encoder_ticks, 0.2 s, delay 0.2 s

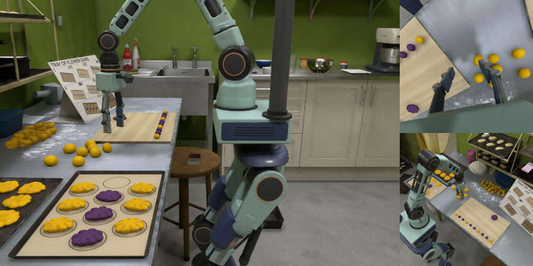R joints 18 24 17 118 -11 39 26, 449 -17 89, 1 1 -100, 32 95 1, 72. Torso joints 379. Base. Camera 168 1157 419, -1 -96 -29, -100 1 1
2247,2321,2247,3395,1925,2488,2339,72,379,0,0,2048

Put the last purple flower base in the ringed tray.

2365,2365,2216,3315,1933,2525,2191,72,379,0,0,2048
